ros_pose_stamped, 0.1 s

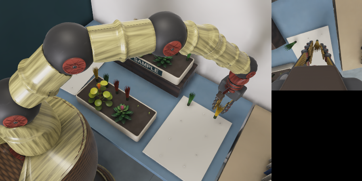R 636 -447 148, 0 -1 -100, -24 -97 1, 27. Base. Camera -54 -436 1053, 48 32 -82, 58 -81 3
pose: {position: {x: 0.6357, y: -0.4473, z: 0.1484}, orientation: {x: 0.993, y: -0.119, z: 0.002, w: 0.006}}
gripper: {position: 0.0271}
base: {forward: 0.0000, left: 0.0000, turn_left: 0.000}

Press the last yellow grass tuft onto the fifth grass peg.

pose: {position: {x: 0.6121, y: -0.4012, z: 0.1644}, orientation: {x: 0.986, y: -0.167, z: -0.003, w: 0.004}}
gripper: {position: 0.0015}
